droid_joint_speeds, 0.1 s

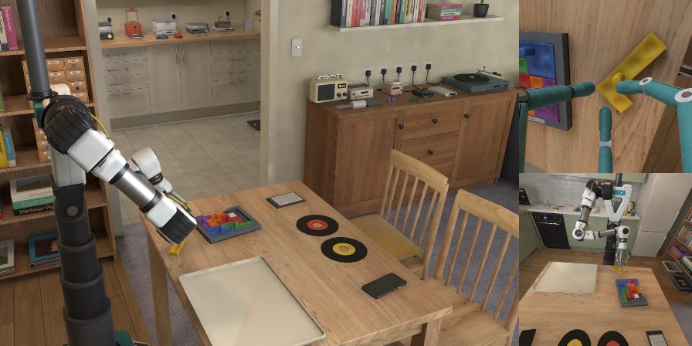R joints 40 19 -93 125 19 -101 -60, 365 72 843, 33 5 -94, -88 38 -29, 28, tips 0 -20 199, 18 10 199, -17 10 199. Torso joints 457. Base. Camera -82 -1588 1802, 39 82 -41, 90 -43 0

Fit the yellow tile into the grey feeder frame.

[-0.05, 0.04, -0.08, -0.13, -0.10, 0.17, -0.01, 0.84, 0.000, 0.000, 0.000, 0.000, 0.000, 0.000, 0.000, 0.000, 0.000, 0.000, 0.000, 0.000, 0.00]
